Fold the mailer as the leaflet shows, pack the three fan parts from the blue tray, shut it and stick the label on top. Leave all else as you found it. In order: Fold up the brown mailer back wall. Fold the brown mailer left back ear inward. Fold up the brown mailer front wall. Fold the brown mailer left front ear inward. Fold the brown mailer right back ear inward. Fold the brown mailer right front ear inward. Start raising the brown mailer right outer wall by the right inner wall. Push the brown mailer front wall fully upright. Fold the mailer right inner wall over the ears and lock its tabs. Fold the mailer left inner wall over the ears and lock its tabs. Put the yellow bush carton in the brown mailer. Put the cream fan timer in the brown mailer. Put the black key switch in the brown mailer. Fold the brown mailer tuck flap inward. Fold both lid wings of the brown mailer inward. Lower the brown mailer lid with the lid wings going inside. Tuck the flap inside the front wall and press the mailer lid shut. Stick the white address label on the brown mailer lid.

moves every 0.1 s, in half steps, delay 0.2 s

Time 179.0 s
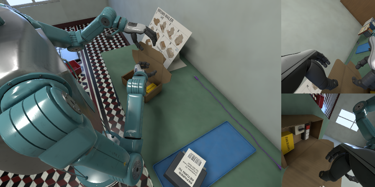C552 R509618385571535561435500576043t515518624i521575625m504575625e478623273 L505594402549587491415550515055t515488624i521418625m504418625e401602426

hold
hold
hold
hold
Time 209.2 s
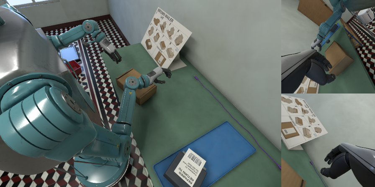C552 R532633381572567518557428541023t515527624i521566626m504566626e474624289 L457629419524597506426514566020t515471624i521436626m504436625e363605423

R512500490517536489500
R512500490517536489500
R512500490518534491500
R515500490518534491500e502486547
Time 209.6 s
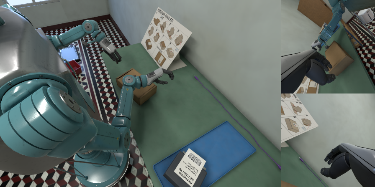C552 R534633379579561508558421519023t515527624i521566626m504566626e472623297 L457629419524597506426514566020t515471624i521436626m504436625e363605423

R512500490516530492500e512484545
R508500495509520496500e511488528
hold
hold
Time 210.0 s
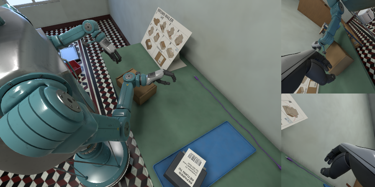C552 R537633377583556498556417499023t515527624i521566626m504566626e473620305 L457629419524597506426514566020t515471624i521436626m504436625e363605423

hold
B500501497
R500500500 B500502489
B499504477
B499506464
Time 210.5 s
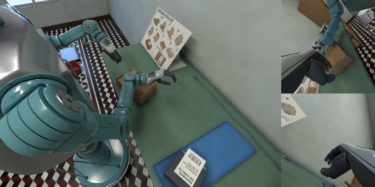C552 R537633375583556497556417498023t515527624i521566626m504566626e472620305 L458629418524597506427514567020t515471624i521436626m504436625e364605424

B500509453
B500511444
B500512436
B500513429
